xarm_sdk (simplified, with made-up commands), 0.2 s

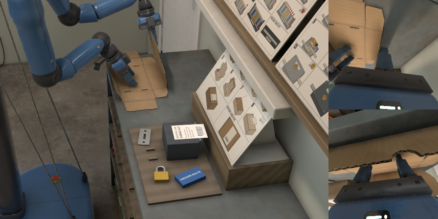R 453 55 20, 55 -1 -83, 2 100 0, 66. L 577 186 109, 19 -35 -92, 98 5 19, 0. Base. Camera 160 -1668 1124, 20 79 -59, 97 -22 3
right.set_servo_cartesian([453.3, 54.9, 20.3, 180.0, 33.5, 179.0])
right.set_gripper_position(598)
left.set_servo_cartesian([576.9, 185.6, 109.4, 168.6, 20.6, 89.1])
left.set_gripper_position(0)
base.move(0.0, 0.0, 0.0)

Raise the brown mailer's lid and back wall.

right.set_servo_cartesian([454.2, 53.8, 10.1, 180.1, 32.8, 178.7])
right.set_gripper_position(597)
left.set_servo_cartesian([541.3, 185.9, 90.1, 171.1, 22.4, 89.0])
